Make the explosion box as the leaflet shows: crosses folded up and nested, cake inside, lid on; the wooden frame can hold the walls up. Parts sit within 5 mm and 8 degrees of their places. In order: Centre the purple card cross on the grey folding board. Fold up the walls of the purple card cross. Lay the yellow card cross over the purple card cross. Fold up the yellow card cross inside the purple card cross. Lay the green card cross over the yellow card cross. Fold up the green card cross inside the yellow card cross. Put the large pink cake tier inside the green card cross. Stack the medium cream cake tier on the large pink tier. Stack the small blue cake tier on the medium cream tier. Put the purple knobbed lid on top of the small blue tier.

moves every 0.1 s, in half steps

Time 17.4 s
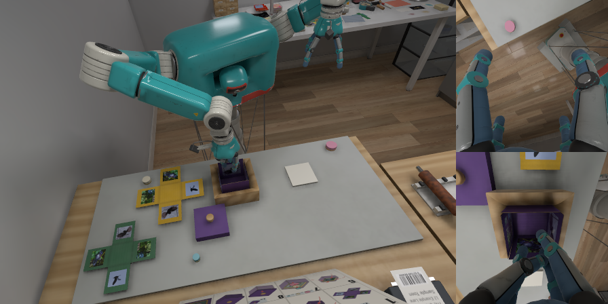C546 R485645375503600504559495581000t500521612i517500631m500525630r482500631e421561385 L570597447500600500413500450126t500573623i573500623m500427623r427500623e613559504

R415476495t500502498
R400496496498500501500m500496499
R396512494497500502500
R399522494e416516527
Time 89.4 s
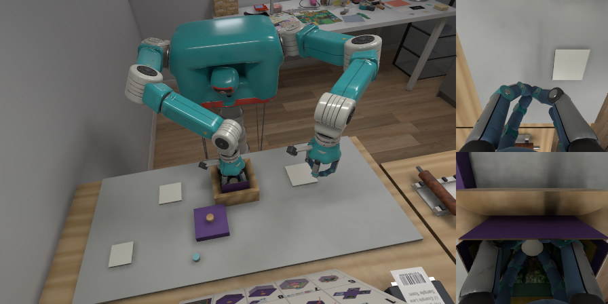C546 R488667376500600500559500581026t500481623i520500623m500520623r480500623e429589410 L552638360500600500419500559000t500505623i509500623m500491623r454500623e589586422

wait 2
Rt500502499i496500498m500497499r504500498
R498496501t500501500i499500500m500499500r501500500
Rt500499500i501500500m500501500r499500500
Rt500498500i502500500m500502500r498500500
Rt500496500i503500500m500503500r497500500
Ri504500500m500504500r496500500
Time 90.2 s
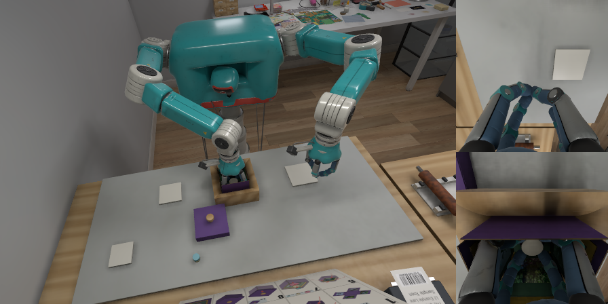C546 R488667376500600500559500581030t500479623i521500623m500522623r478500623e429588410 L552638360500600500419500559000t500505623i509500623m500491623r454500623e589586422

Rt500497500m500502500r497500500
R501494502i502500500
R501480502
R500462503
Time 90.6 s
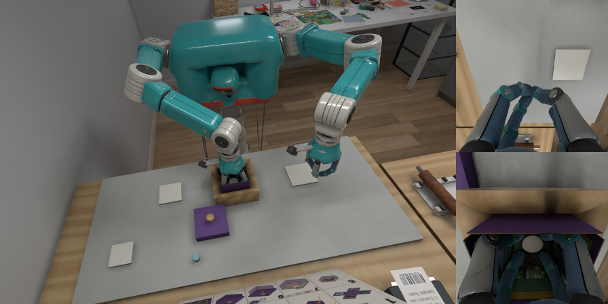C546 R488664376500600500559500581035t500476623i524500624m500525623r476500623e429588410 L552638360500600500419500559000t500505623i509500623m500491623r454500623e589586422

R500438503
R500418500
R500410500
R500412503e498452511
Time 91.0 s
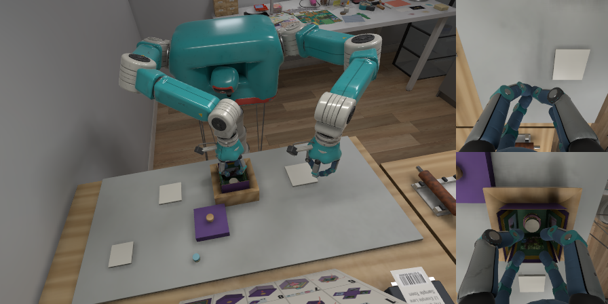C546 R488648375500600500559500581035t500476623i524500624m500525623r476500623e427580411 L552638360500600500419500559000t500505623i509500623m500491623r454500623e589586422

R500430503
R500450503
R500474503
R500490500
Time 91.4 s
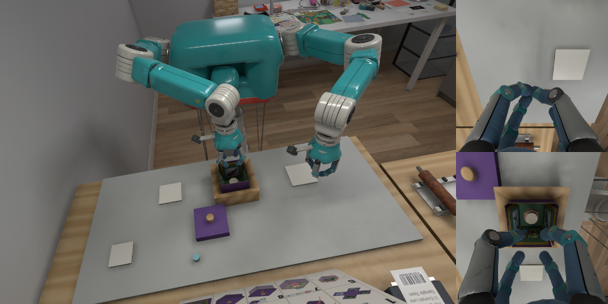C546 R488639376500600500559500581035t500476623i524500624m500525623r476500623e427574413 L552638360500600500419500559000t500505623i509500623m500491623r454500623e589585422

hold
hold
B500500501
B500500507
B500500519
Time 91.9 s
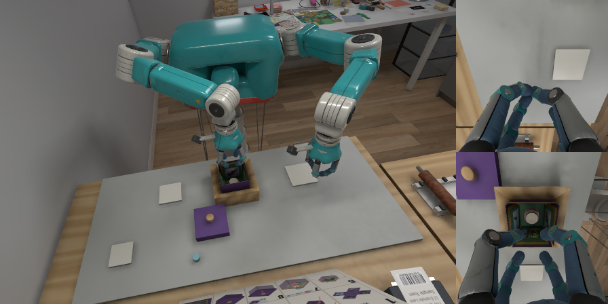C546 R488639376500600500559500581035t500476623i524500624m500525623r476500623e428574413 L552638360500600500419500559000t500505623i509500623m500491623r454500623e589585422

L502496503 B500500534
R502496503 B500501546
L502498503 B500503555
R503498500 B500505563
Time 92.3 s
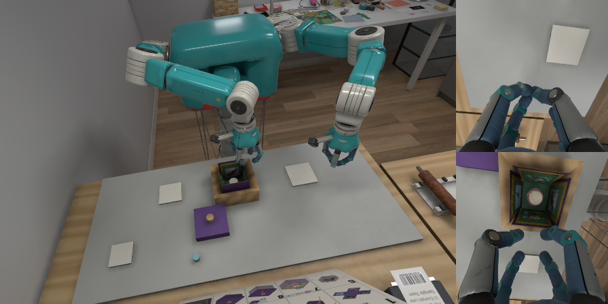C546 R503639377500600500548500588035t500476623i524500624m500525623r476500623e438574406 L568638370500600500412500547000t500505623i509500623m500491623r454500623e597585436

L503498500 B500507569
B500510571
B501513570
B501516568
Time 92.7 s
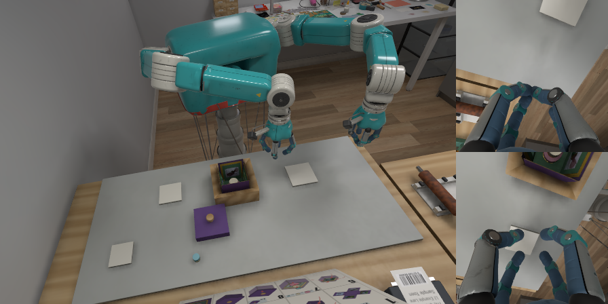C546 R528639383500600500527500596035t500476623i524500624m500525623r476500623e458574397 L593638390500600500404500527000t500505623i509500623m500491623r454500623e606585461

B501518562
B501521556
B501523549
B502525540
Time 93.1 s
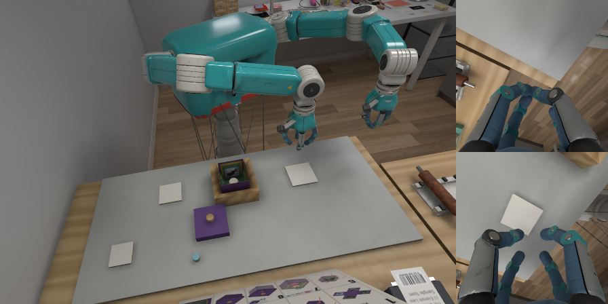C546 R544639390500600500512500599035t500476623i524500624m500525623r476500623e473574393 L608638408500600500401500511000t500505623i509500623m500491623r454500623e609585480

R498498501 B504527531
B504528512
L499500496
R493496498
